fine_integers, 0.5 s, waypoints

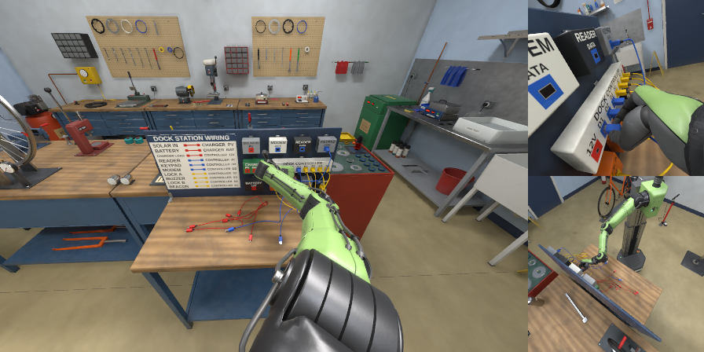R 378 -778 215, 39 -67 -63, -87 -49 -2, 1, tips 14 37 122, 16 61 124, 7 45 62, -10 43 56. Base. Head -60 36. Camera 90 -74 724, 41 -70 -58, -86 -50 0
37830,-77760,21475,21654,-12866,10420,85,1369,3725,12215,1555,6115,12440,679,4506,6247,-993,4265,5561,0,0,0,-10440,6199

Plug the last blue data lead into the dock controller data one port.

38152,-77640,21445,21748,-12773,10553,0,1961,6711,10721,2247,2796,10714,674,4433,6318,-989,4213,5572,2,0,3,-10434,6199
